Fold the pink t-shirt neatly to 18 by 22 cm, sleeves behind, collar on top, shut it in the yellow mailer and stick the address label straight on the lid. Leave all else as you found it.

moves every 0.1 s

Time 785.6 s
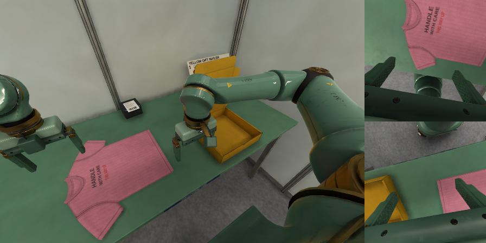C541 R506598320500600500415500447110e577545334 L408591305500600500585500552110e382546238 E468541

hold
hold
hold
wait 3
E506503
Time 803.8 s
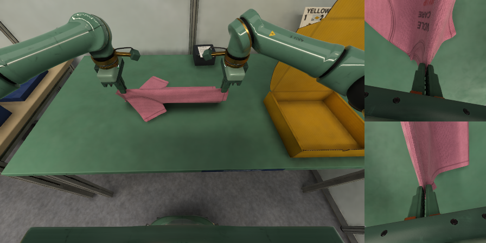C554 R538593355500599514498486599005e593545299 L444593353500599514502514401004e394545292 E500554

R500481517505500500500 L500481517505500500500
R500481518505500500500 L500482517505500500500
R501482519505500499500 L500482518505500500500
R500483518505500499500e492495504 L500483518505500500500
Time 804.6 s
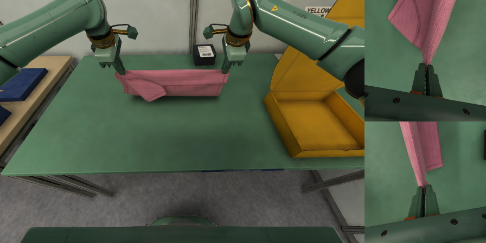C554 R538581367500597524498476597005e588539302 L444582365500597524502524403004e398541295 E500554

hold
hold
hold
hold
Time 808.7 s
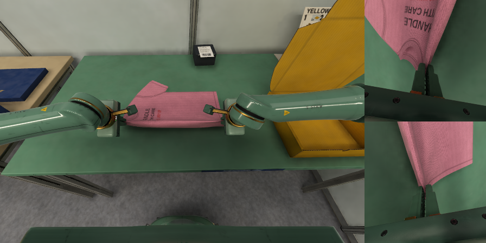C554 R538611329500587549498451587005e608546290 L444612327500587550502550413004e377558272 E500554

R499509483500500500500e494480507 L500509483
R499509483e491477509 L500509483
R500509483e488475510 L500509483
R500509483e482471512 L500509484
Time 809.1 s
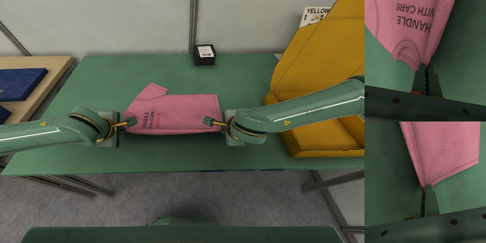C554 R538615322500587550498450587005e604537294 L444616320500587550502550413004e376560268 E500554

R499508483e473463515 L500509484
R498508482e458454518 L500510483
R499507483499500500500e446450516 L500509483
R501505488e459467509 L500508483
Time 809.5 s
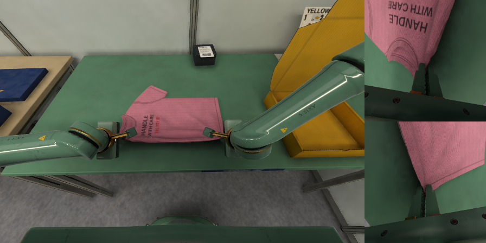C554 R538619315500587550497450587005e588519300 L444620313500587550502550413004e375562266 E500554

L500507484
L501505489
hold
hold
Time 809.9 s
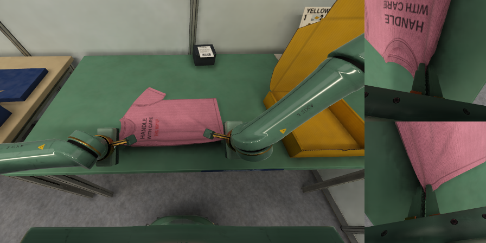C554 R538619314500587549498451587005e583516301 L444622309500587550502550413004e374563264 E500554

hold
hold
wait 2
R500501496497500499500 L499500501498499500500
R500503494495499499500e507504499 L500499502495499500500
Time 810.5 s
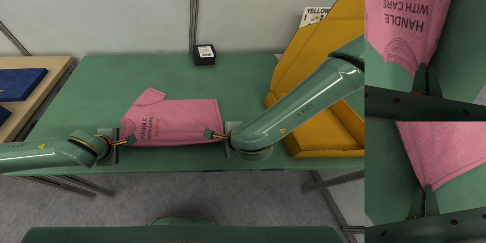C554 R538620314501588548498452588005e583516301 L444622309500587549502549413004e374563264 E500554

R500504494495499500500e512508498 L500499502494499500500
R501504495495500501521e509506498 L501500501495499500522
R500502497497500500500e505504499 L500500500497500499500
Re502503500
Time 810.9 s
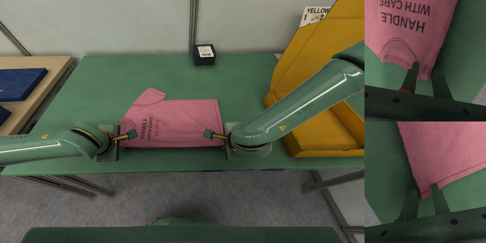C554 R538621312500591542497458591026e587519300 L444622310500591542503542409026e375562266 E500554

L500499500500500500500
R501500499500500500504 L500500499500500501504
R501499500499500500500 L500499499499500500500
R500498499498500500507e507502498 L500498498498500500507
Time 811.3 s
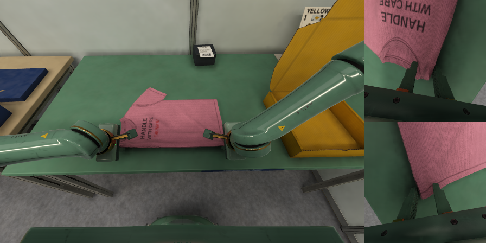C554 R538621312501591541497459591030e587519300 L444622310500591542503542409030e375562266 E500554

R499495494495500500500e512503496 L500495494495500500500
R500491490492500500507e517501493 L501491491492500500507
R501483491488500500500e520495489 L500483490488500500500
R501477493485500500500e520491487 L500476493484500500500
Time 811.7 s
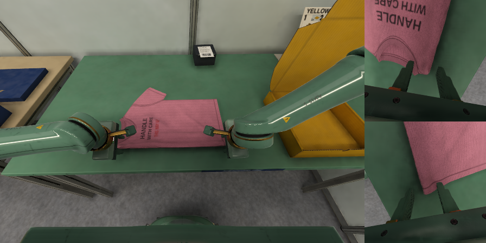C554 R538617309501595531497469595044e594519297 L444618307500595531503531405044e375558268 E500554

R499472500483500501500e519490487 L500471500483500500500
R499470508484500501500e515491489 L501469507484500500500
R499480515488500501500 L501479515488500500500
R499491521492500500500 L501491521492499500500
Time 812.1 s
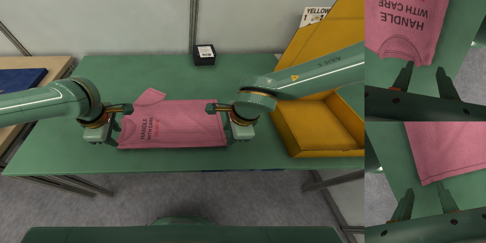C554 R538607312500600510497490599044e600515293 L444607310500599510503510401044e377551275 E500554

R499499527495500500500 L500499527495500500500
R499500534497500500500 L499499533496500499500
R499500537497500500500 L499499537497500500500
R499500538497500500500 L499499538498500500500
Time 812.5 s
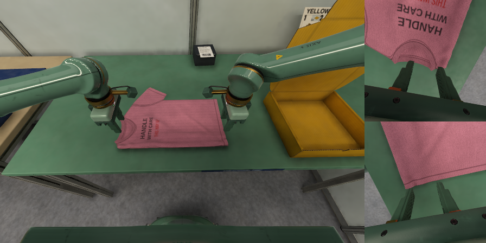C554 R538607325500600502497498600044e596517296 L444607323500600503503503400044e383551281 E500554

R499500537498500500500 L499500537498500500500
R499501535499500500500 L499501535498500500500
R500504534 L499504534
R500509532 L499509532
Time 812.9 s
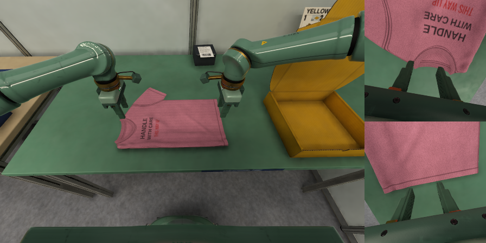C554 R537607340500600499497501600044e589521300 L443608338500600499503499400044e391552288 E500554

R500514531 L499514531
R500517529 L498517529
R500516523 L499515523
R500511516 L499511516
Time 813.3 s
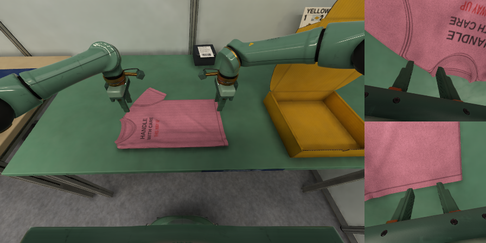C554 R537614352500600499497501600044e582529304 L443614350500600499503499400044e399555293 E500554

R500505508 L500506508
hold
hold
hold
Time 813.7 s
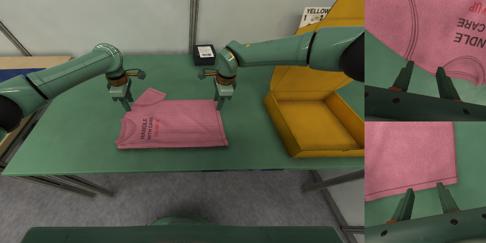C554 R536615354500600500497500600044e580530304 L443616353500600500503500400044e400556294 E500554

R500504500 L499503499
R500508500 L499508499
R499513499 L499513498
R499515499500501499500 L500515497
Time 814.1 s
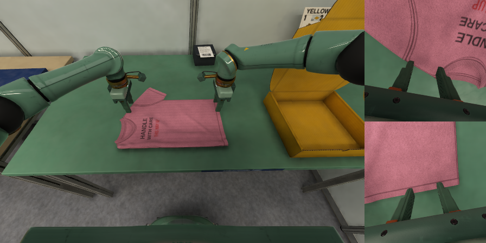C554 R536619354500600500497500600044e580532305 L443619352500600500503500400044e400558293 E500554

R500513499 L500513498
R500508499 L500509498
R500504499
L500500499
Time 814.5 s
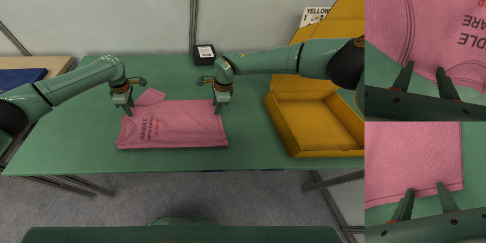C554 R536623354501600500498500600044e578535305 L443623351500600500503500400044e400560293 E500554

hold
hold
R500500499 L500500500
R500501499 L500502500
R500502499 L500503499
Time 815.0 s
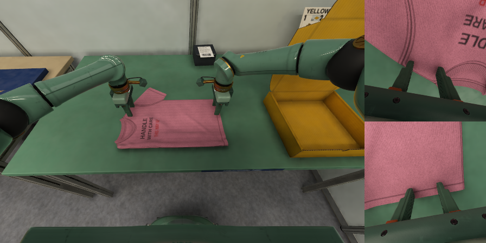C554 R536623354501600500498500600044e578535305 L443624352500600500503500400044e401561293 E500554

R500503500 L500503499
R500503500 L500502499
R500502500 L501503499
R500502499 L501503499
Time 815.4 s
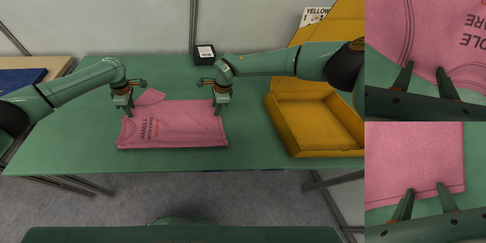C554 R536625354501600500498500600044e578536305 L443625351500600500503500400044e401561292 E500554

R500503499 L500503500
R500503500 L500503500
hold
hold
R500503499
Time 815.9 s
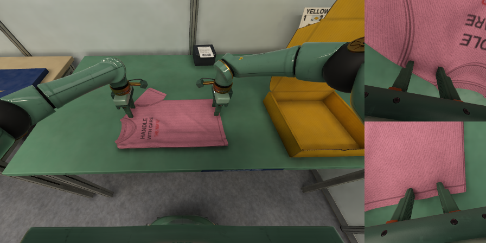C554 R536625355501600500498500600044e578537306 L443626352500600500503500400044e401562293 E500554

R500503499500500500494 L500503499500500500494
R500503498 L500503498
R500503497500500500496 L499503498500500500496
R500503497 L499503497
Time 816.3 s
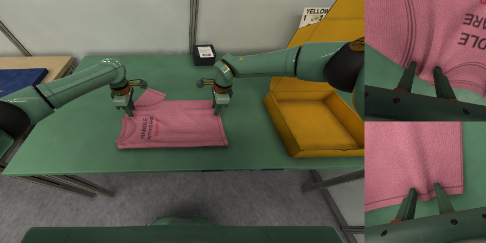C554 R536625354501600500498500600034e578536306 L443625351500600500503500400034e401562293 E500554

R500503497500500500495 L499503497500500500495
R500502497 L500503497
R500503497499500500496 L500503497500500500496
R501503497 L499503496
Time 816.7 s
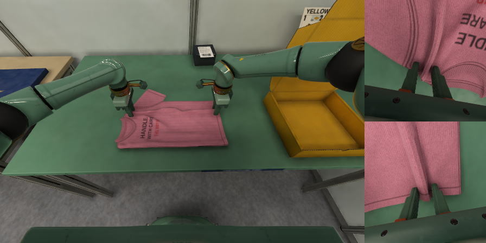C554 R536625353501600500498500600025e579536305 L443625350501600501503501400025e400562292 E500554

R501502497500500500495 L499503497500500501495
R501503497 L499503497
R500503497500500500496 L499503497500500500496
R500502496 L499503497
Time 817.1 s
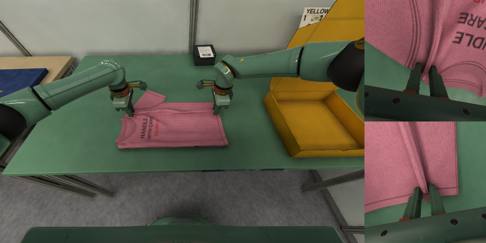C554 R536625352500600501498500600016e579536305 L443625349500600501503501400016e399562291 E500554

R501503497499500500495 L499503497499500500495
R501503497 L499503497
R501503497500500500497 L499503497500500501497
R501503497 L499503497
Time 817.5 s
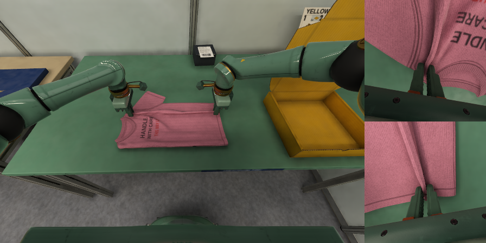C554 R536625351500600501498499600008e580535305 L443625348500600501503501400008e398562291 E500554

R500503497500500500497 L499503497500500500497
R500503496 L499503497
L499503497
R501503497 L499503496
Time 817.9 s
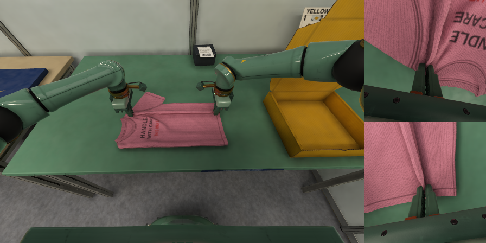C554 R536625350500600501498499600004e581535305 L443625348501600501503501400003e398562290 E500554

R501503496
hold
hold
R500503499
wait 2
R500498497 L499498497
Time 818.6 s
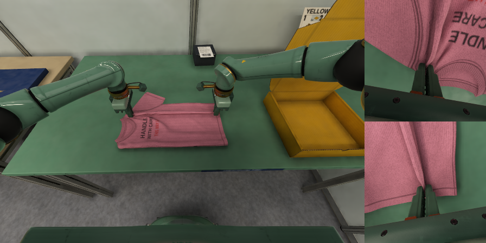C554 R536625350500600501498499600004e581535305 L443625347500600501503501400003e397562290 E500554

R501492496499499500500 L499492495499500501500
R501485494 L499485494
R500480492499500500500 L500480492499500500500
R500479491499500500500 L500479491
